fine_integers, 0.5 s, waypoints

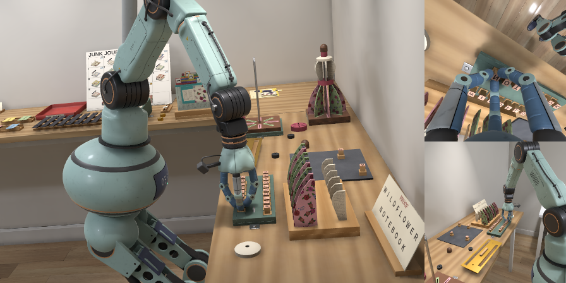R 343 -361 41, 0 -2 -100, -7 100 -2, 11, tips 0 -12 147, 13 6 147, -13 6 147. Base. Camera 525 -1549 604, -18 93 -31, 98 16 -11
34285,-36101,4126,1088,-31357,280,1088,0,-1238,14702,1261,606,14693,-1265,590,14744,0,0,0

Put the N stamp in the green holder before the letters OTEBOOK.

34294,-36099,3982,1086,-31359,279,2449,0,-2423,14598,1760,1064,14680,-1737,1046,14693,5,-8,1
